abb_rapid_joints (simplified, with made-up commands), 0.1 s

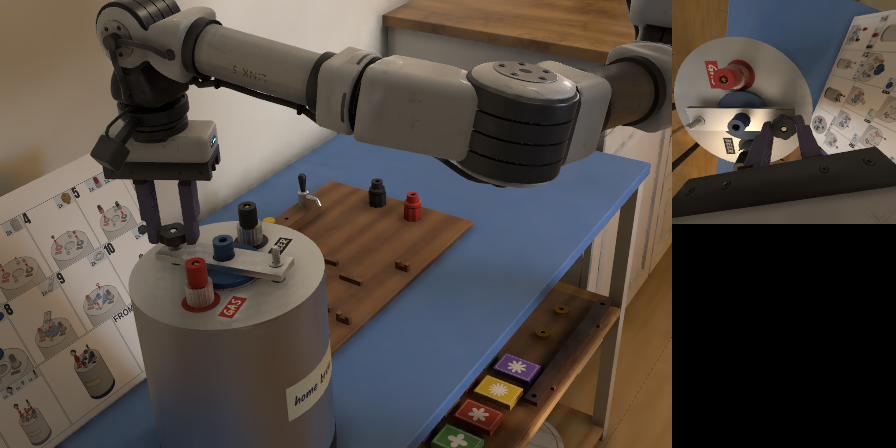R joints -76 99 84 81 82 97 68, 717 336 300, 1 0 -100, 96 29 1, 30. Torso joints 632. Base. Camera 215 1001 776, 36 -78 -51, -92 -39 -5
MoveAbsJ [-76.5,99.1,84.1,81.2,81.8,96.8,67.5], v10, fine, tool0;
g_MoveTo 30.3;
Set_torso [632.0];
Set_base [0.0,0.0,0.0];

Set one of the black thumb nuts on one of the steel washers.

MoveAbsJ [-76.5,98.3,83.3,81.4,82.9,97.3,94.9], v40, fine, tool0;
g_MoveTo 0.3;
Set_base [-0.2,0.1,0.0];
